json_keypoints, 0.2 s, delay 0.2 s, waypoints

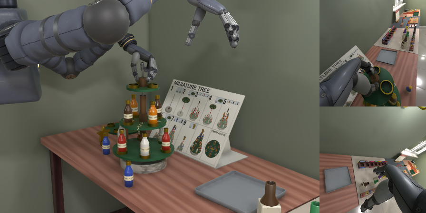R 555 -356 1294, 0 0 -100, 90 -45 0, 96, tips 15 -12 123, 21 106 124, 4 106 125, -13 107 122, -28 104 102. L 507 76 1121, -18 -38 -91, -91 43 0, 22, tips 15 -27 124, 23 -64 126, 6 -63 125, -9 -40 60, -20 -39 54. Base. Camera 34 -1324 1409, 35 90 -26, 93 -36 0
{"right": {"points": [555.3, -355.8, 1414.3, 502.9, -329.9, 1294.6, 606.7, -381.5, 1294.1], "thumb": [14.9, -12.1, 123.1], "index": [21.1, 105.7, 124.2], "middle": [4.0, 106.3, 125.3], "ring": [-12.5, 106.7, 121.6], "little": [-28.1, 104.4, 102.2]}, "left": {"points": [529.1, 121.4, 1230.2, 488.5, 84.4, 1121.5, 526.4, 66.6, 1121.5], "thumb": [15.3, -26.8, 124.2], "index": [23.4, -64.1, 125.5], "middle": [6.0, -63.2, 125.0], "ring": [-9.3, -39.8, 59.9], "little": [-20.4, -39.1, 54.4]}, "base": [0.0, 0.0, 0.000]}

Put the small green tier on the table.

{"right": {"points": [554.2, -356.5, 1414.4, 502.3, -330.9, 1294.3, 606.6, -381.7, 1294.4], "thumb": [14.9, -12.0, 123.1]}, "left": {"points": [529.1, 121.5, 1296.4, 495.5, 81.1, 1187.7, 520.3, 69.7, 1187.7], "thumb": [16.7, -47.6, 117.7], "index": [21.9, -53.5, 122.4], "middle": [5.4, -54.2, 121.2], "ring": [-9.9, -39.9, 57.7], "little": [-20.5, -39.0, 53.2]}, "base": [0.4, 0.0, 0.001]}
